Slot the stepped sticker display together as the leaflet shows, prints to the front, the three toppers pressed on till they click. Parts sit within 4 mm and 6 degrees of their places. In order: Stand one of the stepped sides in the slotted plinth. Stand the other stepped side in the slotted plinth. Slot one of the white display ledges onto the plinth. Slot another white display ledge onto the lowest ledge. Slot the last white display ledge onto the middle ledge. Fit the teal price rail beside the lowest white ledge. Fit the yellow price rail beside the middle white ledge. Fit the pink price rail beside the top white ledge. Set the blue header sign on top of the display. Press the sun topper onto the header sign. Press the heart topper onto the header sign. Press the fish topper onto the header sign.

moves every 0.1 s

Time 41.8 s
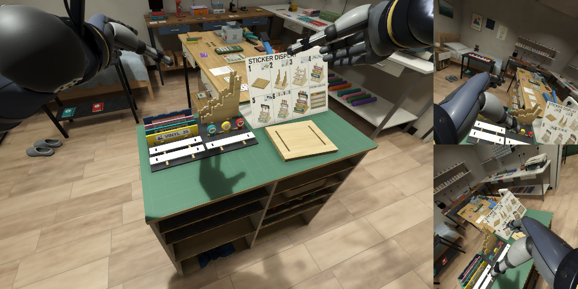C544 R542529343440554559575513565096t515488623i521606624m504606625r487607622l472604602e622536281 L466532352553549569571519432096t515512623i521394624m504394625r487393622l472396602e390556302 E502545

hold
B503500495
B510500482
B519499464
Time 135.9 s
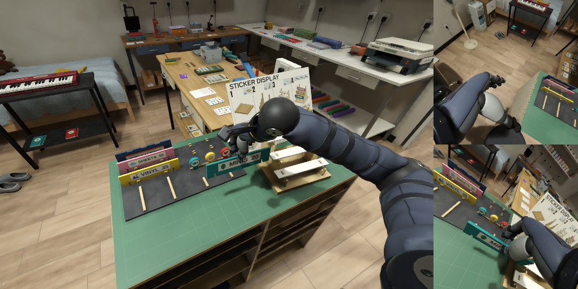C541 R519599352500600501465499594001t515538624i523554625m506554625r490542556l478541551e599581316 L393553280547577542588464468096t515512623i521394624m504394625r487393622l472396602e367550189 E480541

R551503506500501499500
R551504507500502500500
R552504507
R552503507
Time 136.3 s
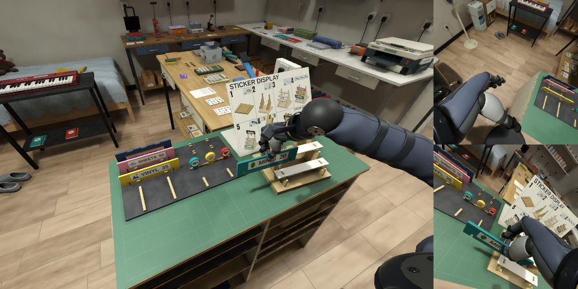C541 R541600355500600501466499594001t515538624i523554625m506554625r490542556l478541551e619569298 L393553280547577542588464468096t515512623i521394624m504394625r487393622l472396602e367550189 E480541

R552503507500501500500
R552503507
R552503507500502500500
R551504508e506460469
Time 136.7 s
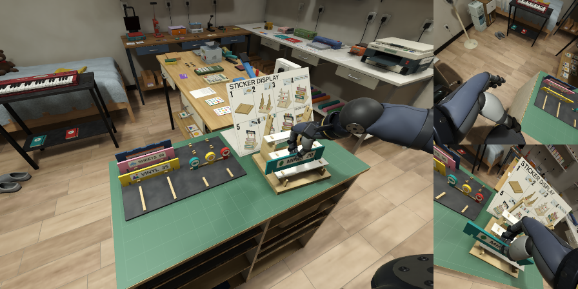C541 R564602358500600500468500595001t515538624i523554625m506554625r490542556l478541551e628545280 L394553280547577542588464468096t515512623i521394624m504394625r487393622l472396602e367550189 E480541

R547510507500501500500e503473476
R540516506500501500500
R525519503
R511518502
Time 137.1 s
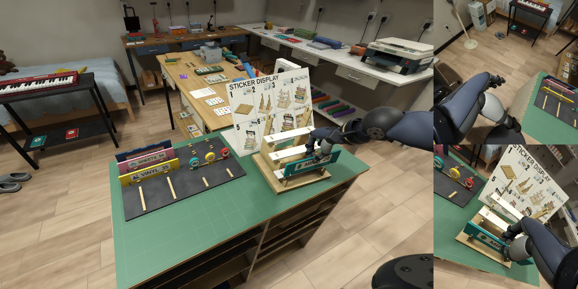C541 R578609359500600500469500595001t515538624i523554625m506554625r490542556l478541551e629537273 L393553280547578542588464469096t515512623i521394624m504394625r487393622l472396602e367550188 E480541

R503513501
R500507500
R500503499
hold
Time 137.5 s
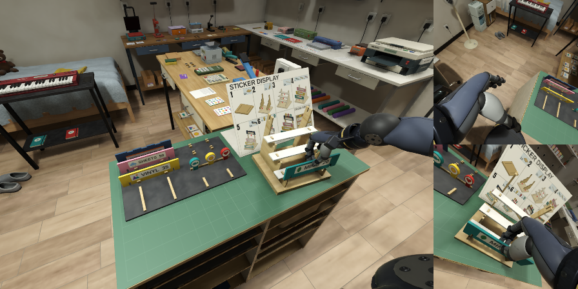C541 R578612360500600500469500595001t515538624i523554625m506554625r490542556l478541551e629538273 L393553280547578542588464469096t515512623i521394624m504394625r487393622l472396602e367550188 E480541

hold
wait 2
R498501501502500501500
R497503502504500502500
R497503502505500502500
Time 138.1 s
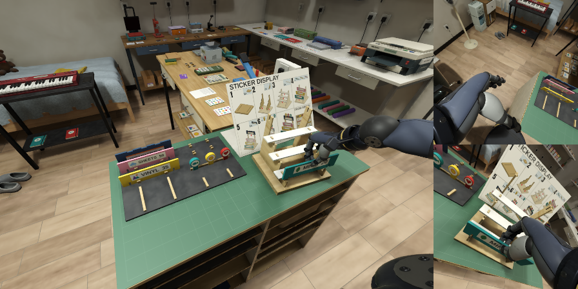C541 R577613360499600503469497595001t515538624i523554625m506554625r490542556l478541551e629538273 L393553280547578542588464469096t515512623i521394624m504394625r487393622l472396602e367550188 E480541

R498503501505500501500
R498505500
R499507500
R499509500
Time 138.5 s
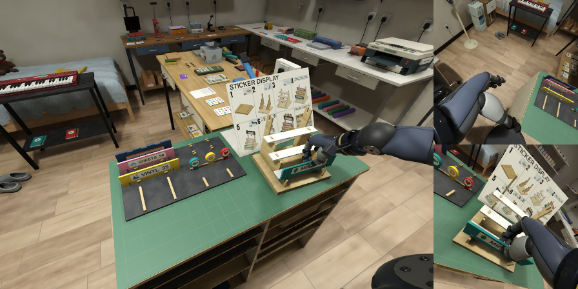C541 R577615361498600507469492595001t515538624i523554625m506554625r490542556l478541551e629539274 L394553280547577542588464469096t515512623i521394624m504394625r487393622l472396602e367550188 E480541

R500510501
R500509501
R500507500
R500506500t500513496i499494498m500495498r500501499
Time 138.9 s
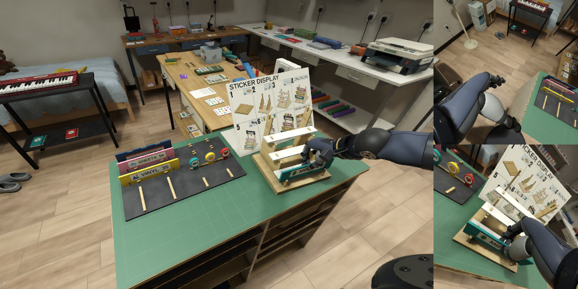C541 R577619361498600507469492595001t515538624i523554625m506554625r490542556l478541551e629540275 L393553280547578542588464469096t515512623i521394624m504394625r487393622l472396602e367550188 E480541

R500505500
R500504500
R500503500
hold
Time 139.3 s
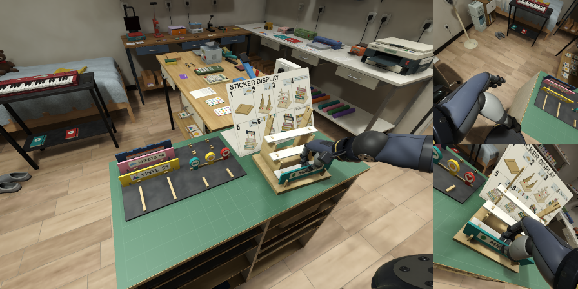C541 R577621361498600507469492595001t514538624i524554626m506555625r490543556l478541551e629541275 L393553280547578542588464469096t515512623i521394624m504394625r487393622l472396602e367550188 E480541

hold
hold
hold
hold
